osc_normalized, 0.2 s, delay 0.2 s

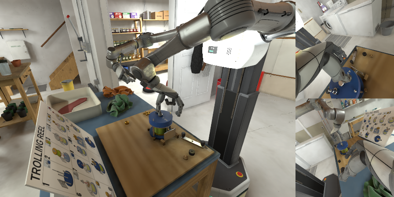R 537 -292 212, -71 41 -57, 50 87 0, 21, tips 15 24 122, 17 77 124, 7 47 80, -11 43 71. L 530 98 155, 3 12 -99, 90 -44 -2, 65, tips 12 -9 134, 25 -92 135, 7 -89 135, -11 -43 71. Base. Camera 852 558 498, -39 -82 -43, -89 45 -4

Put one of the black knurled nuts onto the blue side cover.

[0.000, 0.000, 0.000, 0.000, 0.000, 0.000, 0.59, 0.000, 0.000, 0.000, 0.000, 0.000, 0.000, 0.000, 0.000, 0.000, 0.000, 0.000, 0.000, -0.040, 0.217, -0.086, -0.061, 0.015, 0.039, 0.25, 0.001, -0.024, 0.000, 0.000, 0.006, 0.000, 0.000, 0.006, 0.000, 0.000, 0.000, 0.000, 0.000, 0.000, 0.000]
